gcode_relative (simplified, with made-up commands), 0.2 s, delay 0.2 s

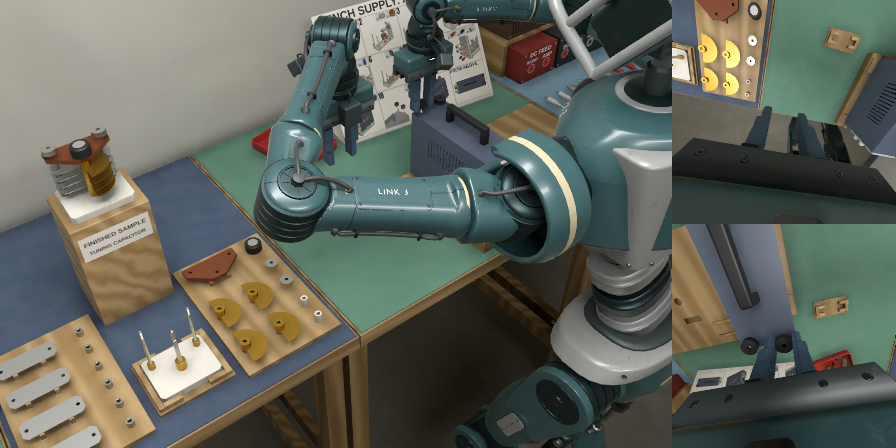R 490 24 200, -1 1 -100, 0 100 1, 22. L 372 299 271, 0 0 -100, 0 -100 0, 34. Base. Camera -458 839 1001, 63 -40 -67, -57 -82 -4

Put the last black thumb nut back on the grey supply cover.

T1 G91 G1 X-2.2 Y0.8 Z0.0 A0.0 B0.0 C0.0 S0.0
